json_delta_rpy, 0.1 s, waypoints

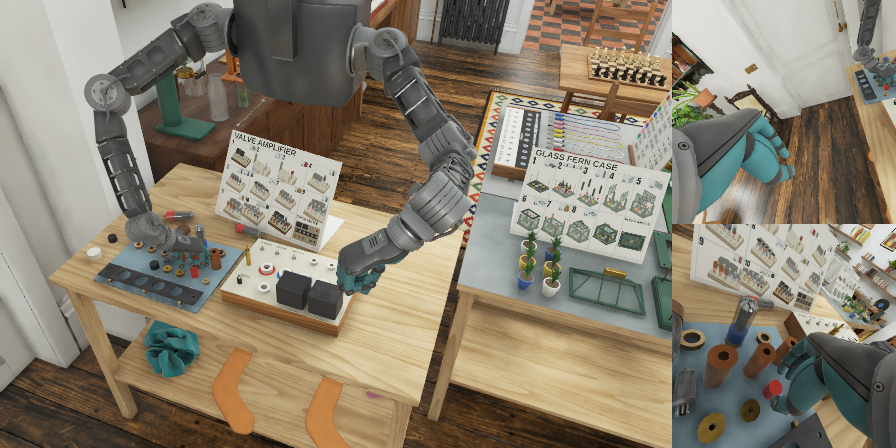R 353 -213 873, 0 0 -100, -69 72 0, 33, tips 15 23 124, 24 70 125, 6 70 125, -10 40 67. L 652 371 1290, 2 -5 -100, -49 87 -5, 4, tips 15 -33 124, 16 -61 125, 7 -43 74, -10 -40 66. Base. Camera 1247 519 1936, -74 -24 -63, -33 94 3

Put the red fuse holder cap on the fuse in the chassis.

{"right": {"position": {"x": -1.8, "y": -0.1, "z": -8.8}, "rotation": {"roll": 0.0, "pitch": 0.0, "yaw": 0.1}, "thumb": {"thumb_x": -0.1, "thumb_y": 0.0, "thumb_z": 0.3}, "index": {"index_x": 0.2, "index_y": 0.0, "index_z": 0.2}, "middle": {"middle_x": -0.2, "middle_y": 0.3, "middle_z": 0.1}, "ring": {"ring_x": -0.6, "ring_y": 0.1, "ring_z": -0.1}}, "left": {"position": {"x": 0.0, "y": -0.3, "z": -0.3}, "rotation": {"roll": 0.0, "pitch": 0.2, "yaw": 0.0}, "grip": 0.06, "thumb": {"thumb_x": 0.1, "thumb_y": -0.4, "thumb_z": 0.0}, "index": {"index_x": -0.6, "index_y": 0.8, "index_z": 0.1}, "middle": {"middle_x": -0.1, "middle_y": -0.6, "middle_z": -1.0}, "ring": {"ring_x": 0.0, "ring_y": -0.1, "ring_z": 0.0}}, "base": {"forward": -0.3, "left": 0.0, "turn_left": 0.0}}
